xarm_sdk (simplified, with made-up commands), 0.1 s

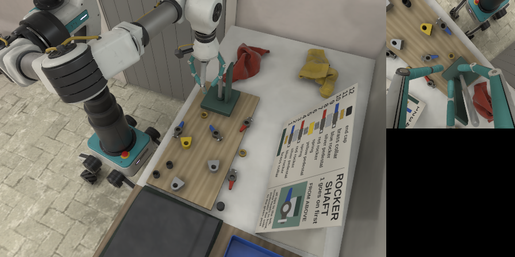R 488 115 183, -1 0 -100, -38 93 0, 37, tips 0 -25 199, 21 12 199, -21 12 200. Camera 843 -463 937, -33 45 -83, 85 53 -5
arm.set_servo_cartesian([488.0, 115.0, 183.4, 180.0, -0.3, -157.7])
arm.set_gripper_position(178)
arm.move_thumb(0.0, -24.9, 199.5)
arm.move_index(21.5, 12.5, 199.5)
arm.move_middle(-21.0, 12.2, 199.7)

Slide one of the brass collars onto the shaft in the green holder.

arm.set_servo_cartesian([482.0, 107.8, 108.6, 180.2, 0.0, -167.7])
arm.set_gripper_position(180)
arm.move_thumb(0.0, -25.1, 199.4)
arm.move_index(21.8, 12.8, 199.4)
arm.move_middle(-21.3, 12.5, 199.7)
